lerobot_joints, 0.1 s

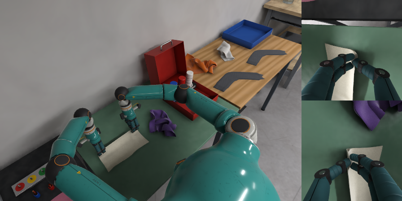R joints 98 34 -67 64 -87 99 51, 546 -75 35, -25 0 -97, -97 0 25, 0, tips 0 -10 146, 12 3 146, -12 3 147. L joints 112 45 -96 69 -65 84 43, 548 139 42, -25 0 -97, 97 0 -25, 0, tips 0 10 145, 12 -2 145, -12 -2 146. Torso joints 424. Base. Camera -43 319 948, 53 -48 -70, -69 -73 -2
{"right_j1.pos": 98.4, "right_j2.pos": 34.1, "right_j3.pos": -66.7, "right_j4.pos": 63.7, "right_j5.pos": -87.4, "right_j6.pos": 99.1, "right_j7.pos": 50.7, "right_grip.pos": 0, "right_thumb_x.pos": 0.0, "right_thumb_y.pos": -10.5, "right_thumb_z.pos": 145.7, "right_index_x.pos": 11.5, "right_index_y.pos": 3.3, "right_index_z.pos": 145.8, "right_middle_x.pos": -11.5, "right_middle_y.pos": 2.6, "right_middle_z.pos": 146.9, "left_j1.pos": 112.0, "left_j2.pos": 45.2, "left_j3.pos": -96.4, "left_j4.pos": 69.1, "left_j5.pos": -64.7, "left_j6.pos": 84.1, "left_j7.pos": 42.9, "left_grip.pos": 0, "left_thumb_x.pos": 0.0, "left_thumb_y.pos": 10.2, "left_thumb_z.pos": 144.7, "left_index_x.pos": 11.5, "left_index_y.pos": -1.8, "left_index_z.pos": 145.2, "left_middle_x.pos": -11.5, "left_middle_y.pos": -2.2, "left_middle_z.pos": 146.0, "t1.pos": 423.9, "forward.pos": 0.0, "left.pos": 0.0, "turn_left.pos": 0.0}

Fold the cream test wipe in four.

{"right_j1.pos": 99.2, "right_j2.pos": 32.8, "right_j3.pos": -67.1, "right_j4.pos": 59.6, "right_j5.pos": -87.8, "right_j6.pos": 99.3, "right_j7.pos": 48.3, "right_grip.pos": 12, "right_thumb_x.pos": 0.0, "right_thumb_y.pos": -23.5, "right_thumb_z.pos": 145.7, "right_index_x.pos": 11.5, "right_index_y.pos": 23.4, "right_index_z.pos": 146.8, "right_middle_x.pos": -11.5, "right_middle_y.pos": 19.6, "right_middle_z.pos": 146.9, "left_j1.pos": 111.8, "left_j2.pos": 43.7, "left_j3.pos": -96.2, "left_j4.pos": 65.3, "left_j5.pos": -64.7, "left_j6.pos": 85.2, "left_j7.pos": 41.1, "left_grip.pos": 5, "left_thumb_x.pos": 0.0, "left_thumb_y.pos": 17.2, "left_thumb_z.pos": 144.7, "left_index_x.pos": 11.5, "left_index_y.pos": -15.8, "left_index_z.pos": 146.2, "left_middle_x.pos": -11.5, "left_middle_y.pos": -15.2, "left_middle_z.pos": 146.0, "t1.pos": 423.9, "forward.pos": 0.0, "left.pos": 0.0, "turn_left.pos": 0.0}
